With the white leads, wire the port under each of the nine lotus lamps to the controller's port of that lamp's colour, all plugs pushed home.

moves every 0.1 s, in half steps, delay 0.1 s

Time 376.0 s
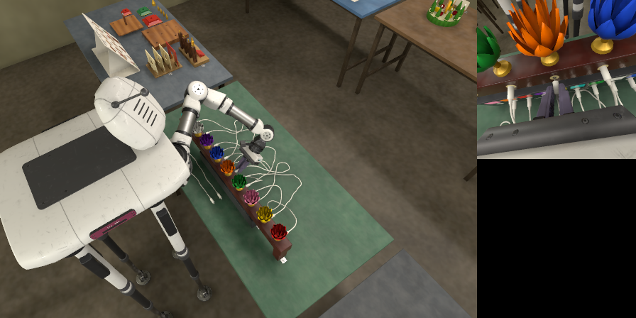C555 R486833462443572460443500582011e443749507

R486500492
R483500490
R481500489
R481500489
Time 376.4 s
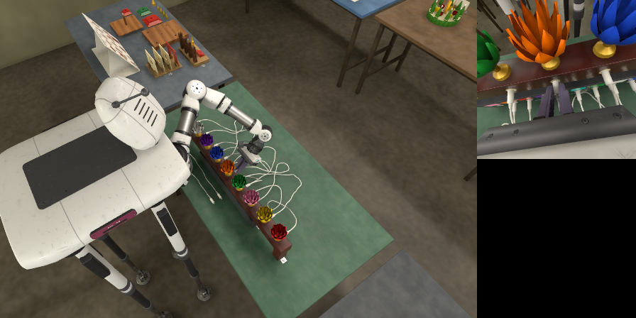C555 R484833461444573461443500582010e441748507

R477500485
R471500482
hold
hold
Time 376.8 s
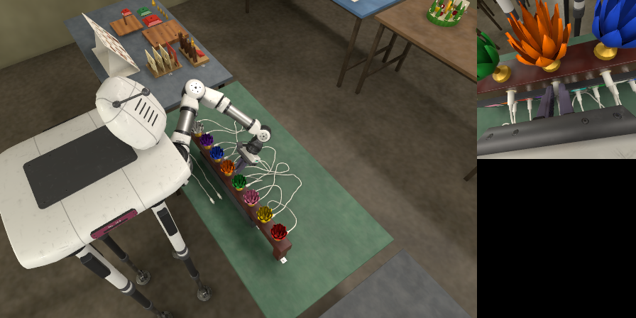C555 R483833460445574461442500582011e440747507

R484502491
R491502495
R498502499
R504502505
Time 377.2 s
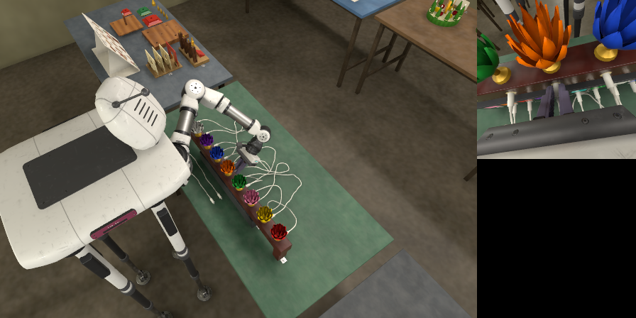C555 R483833460444573461443500582010e440748507

R506500506
R506500506
hold
hold
R500500500500500500500
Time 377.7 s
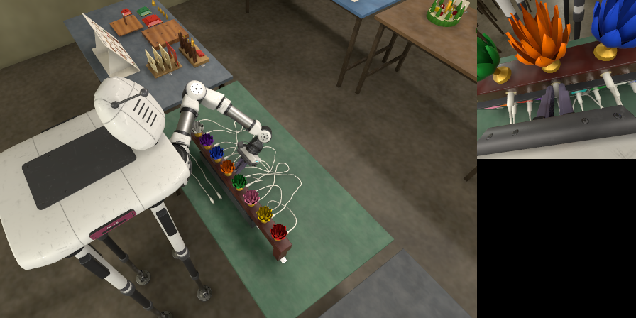C555 R483833460442571460443500582010e441749507

hold
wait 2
R502500501500500500518
hold
hold
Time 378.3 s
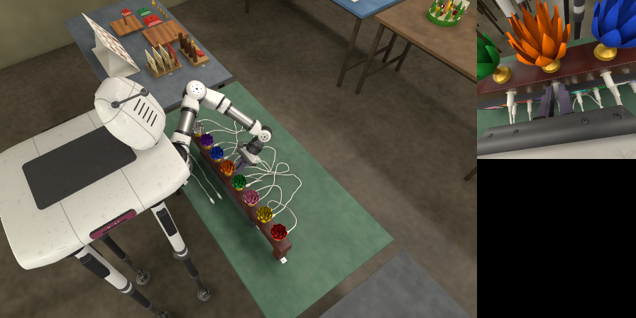C555 R483833460442571460443500582010e441749508

hold
hold
hold
R502498501
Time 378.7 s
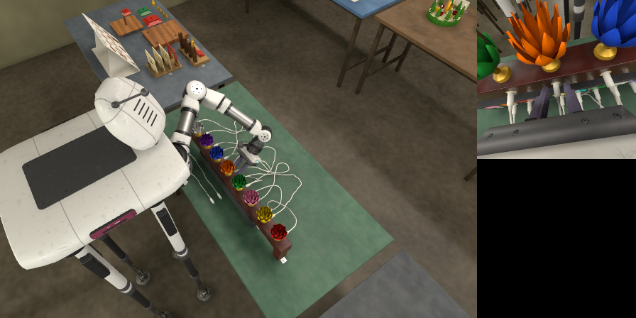C555 R483833460442571460443500582028e441749508

R508494507501500498500
R516488512499498497500
R523478515494494499500
R527468517488490498500
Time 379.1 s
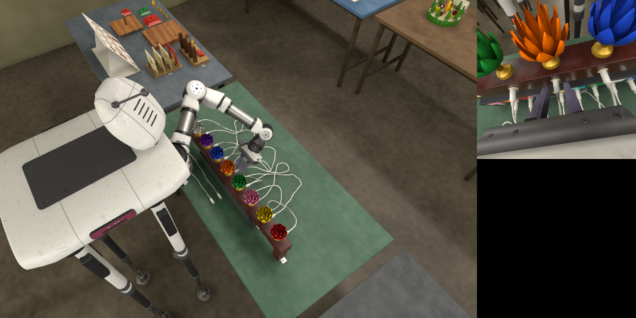C555 R487830463444571458441502581028e441749508

R527462517481482496500
R526462519477476496500
R523462520477472496500e468510507
R521460519480472495500
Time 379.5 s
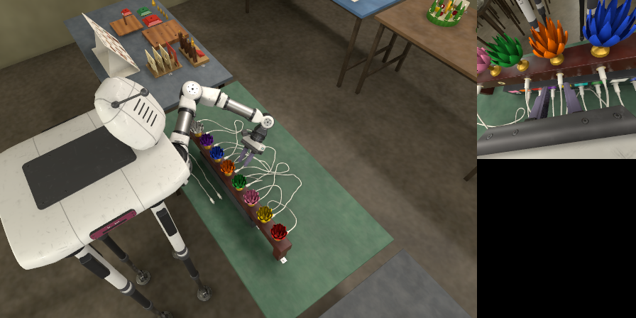C555 R491823466453566441431514571028e437751509

R520454522482470495500
R517448530484468496500
R513440537487466495500e453488499
R509438542489466496500e450480495
